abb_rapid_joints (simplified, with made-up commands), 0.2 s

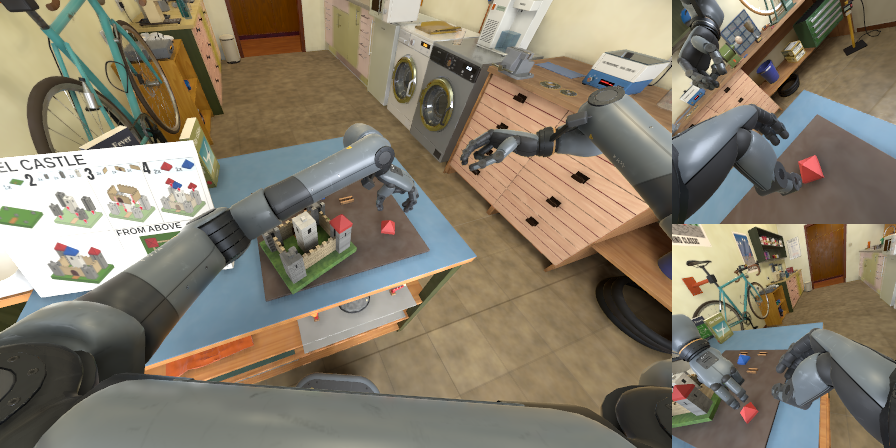R joints 50 70 -36 66 134 -71 -6, 635 -318 234, -28 74 -61, 94 35 1, 16, tips 17 30 123, 25 63 124, 6 63 125, -13 40 67. L joints 59 16 -48 81 70 -70 -23, 572 -135 120, 0 0 -100, -11 99 0, 56, tips 16 -11 123, 27 -83 124, 6 -83 124, -13 -40 67. Torso joints 774. Base. Head 3 52. Camera 126 4 590, 62 4 -78, 6 -100 0
T_ROB_R: MoveAbsJ [49.6,69.5,-36.0,66.4,133.8,-71.3,-5.8], v10, fine, tool0;
T_ROB_R: g_MoveTo 15.8;
T_ROB_R: Set_thumb [16.8,30.5,123.5];
T_ROB_R: Set_index [24.9,62.8,124.3];
T_ROB_R: Set_middle [5.6,62.8,124.9];
T_ROB_R: Set_ring [-13.1,40.2,66.7];
T_ROB_L: MoveAbsJ [58.9,15.8,-48.5,81.1,69.7,-69.8,-22.5], v10, fine, tool0;
T_ROB_L: g_MoveTo 55.8;
T_ROB_L: Set_thumb [16.3,-10.6,123.3];
T_ROB_L: Set_index [26.8,-82.5,124.2];
T_ROB_L: Set_middle [5.6,-83.3,124.3];
T_ROB_L: Set_ring [-13.1,-40.2,66.5];
Set_torso [774.0];
Set_base [0.0,0.0,0.0];
Set_head [3.3,51.6];

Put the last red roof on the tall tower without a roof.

T_ROB_R: MoveAbsJ [49.5,69.5,-35.9,66.4,133.8,-71.4,-5.9], v10, fine, tool0;
T_ROB_R: g_MoveTo 15.9;
T_ROB_R: Set_thumb [16.7,30.4,123.2];
T_ROB_R: Set_index [25.4,63.3,124.3];
T_ROB_R: Set_middle [5.6,62.8,124.8];
T_ROB_R: Set_ring [-13.3,40.7,66.3];
T_ROB_L: MoveAbsJ [58.6,12.6,-49.9,72.9,73.4,-67.9,-34.7], v300, fine, tool0;
T_ROB_L: g_MoveTo 56.1;
T_ROB_L: Set_index [26.7,-82.7,124.2];
T_ROB_L: Set_middle [5.6,-82.8,124.3];
T_ROB_L: Set_ring [-13.3,-40.3,65.8];
